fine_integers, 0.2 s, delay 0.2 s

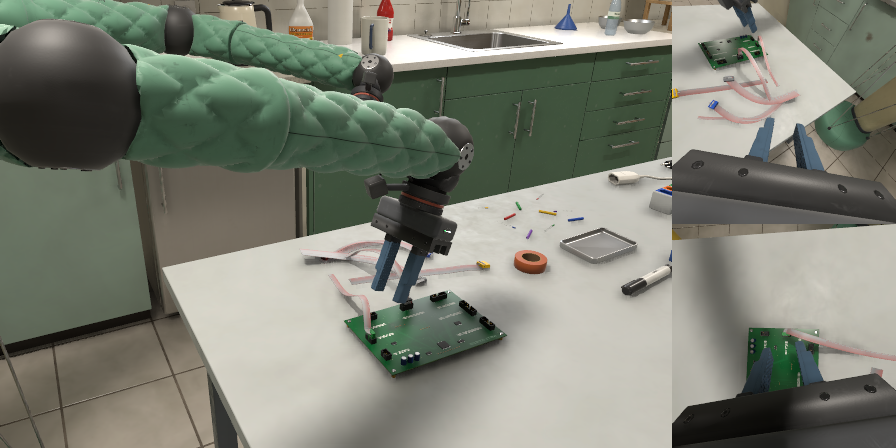R 883 29 88, -28 -32 -91, -74 68 -1, 32. L 792 410 148, -14 -78 -61, -98 18 0, 28. Camera 882 -697 536, -10 90 -43, 99 11 1
88313,2867,8765,10970,-25031,2603,3243,79161,40996,14765,15024,-17979,7344,2798

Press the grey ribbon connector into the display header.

89081,4923,11179,14675,-25848,1459,3843,79209,41002,14703,15010,-17978,7339,2798
